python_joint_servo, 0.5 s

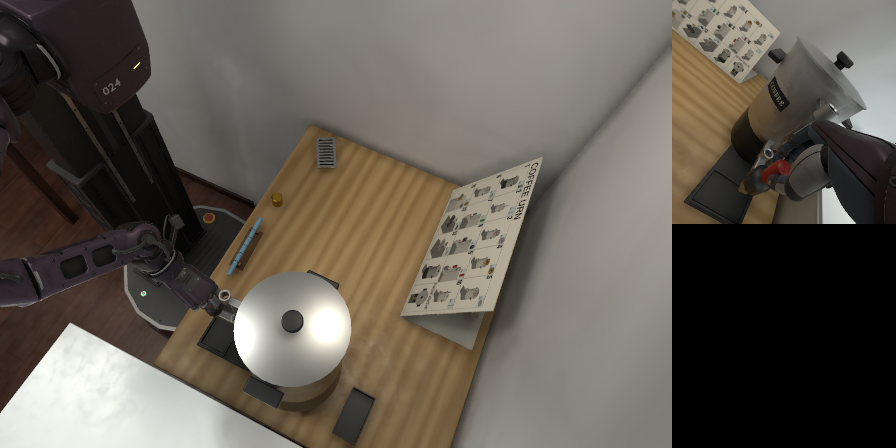R joints 75 60 -122 125 10 -58 99, 404 -196 234, 1 1 -100, 100 2 1, 13, tips 13 25 104, 20 50 106, 5 51 105, -9 36 47, -18 35 42. Torso joints 864. Base. Camera 748 -350 1152, -21 42 -88, 85 53 5
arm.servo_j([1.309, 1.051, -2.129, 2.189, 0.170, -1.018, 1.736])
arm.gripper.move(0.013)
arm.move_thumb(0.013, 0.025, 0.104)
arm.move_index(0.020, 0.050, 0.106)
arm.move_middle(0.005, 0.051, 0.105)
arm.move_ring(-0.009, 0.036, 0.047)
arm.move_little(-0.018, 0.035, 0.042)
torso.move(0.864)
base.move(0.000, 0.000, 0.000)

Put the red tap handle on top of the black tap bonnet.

arm.servo_j([1.315, 1.055, -2.128, 2.196, 0.178, -1.020, 1.730])
arm.gripper.move(0.000)
arm.move_thumb(0.014, 0.042, 0.099)
arm.move_index(0.018, 0.040, 0.102)
arm.move_middle(0.005, 0.044, 0.101)
arm.move_ring(-0.009, 0.036, 0.046)
